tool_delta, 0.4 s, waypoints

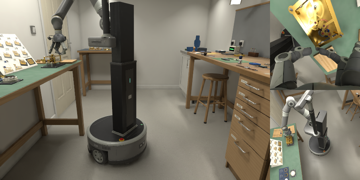R -652 155 1565, 0 100 0, -82 0 58, 21, tips 0 -21 158, 30 125 157, 0 23 161, -30 125 156. Base. Camera 1130, 0 30 96, 100 0 0

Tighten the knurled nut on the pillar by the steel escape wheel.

R499511503501500500496t500501500i500500500m500497499r500500500 B500500500
